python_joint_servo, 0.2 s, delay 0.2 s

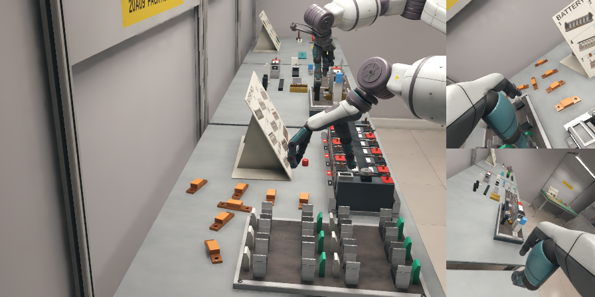R joints 152 49 -121 93 -88 115 -31, 719 -430 227, 0 0 -100, -42 -91 0, 25, tips 21 26 153, 22 89 154, 8 54 93. L joints 140 68 -106 112 69 -63 49, 746 354 169, 1 2 -100, -100 1 -1, 119, tips 21 14 152, 33 -124 155, 9 -130 155. Torso joints 397. Base. Camera 830 1589 660, 13 -93 -35, -99 -14 0
right.servo_j([2.648, 0.858, -2.118, 1.622, -1.544, 2.010, -0.542])
right.gripper.move(0.025)
right.move_thumb(0.021, 0.026, 0.153)
right.move_index(0.022, 0.089, 0.154)
right.move_middle(0.008, 0.054, 0.093)
left.servo_j([2.437, 1.195, -1.852, 1.954, 1.211, -1.101, 0.849])
left.gripper.move(0.119)
left.move_thumb(0.021, 0.014, 0.152)
left.move_index(0.033, -0.124, 0.155)
left.move_middle(0.009, -0.130, 0.155)
torso.move(0.397)
base.move(0.000, 0.000, 0.000)

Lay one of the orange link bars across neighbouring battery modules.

right.servo_j([2.648, 0.856, -2.118, 1.618, -1.544, 2.011, -0.543])
right.move_middle(0.009, 0.055, 0.092)
left.servo_j([2.416, 1.119, -1.852, 1.746, 1.221, -1.096, 0.849])
left.gripper.move(0.093)
left.move_thumb(0.021, -0.005, 0.153)
left.move_index(0.034, -0.116, 0.154)
left.move_middle(0.009, -0.117, 0.154)
torso.move(0.396)
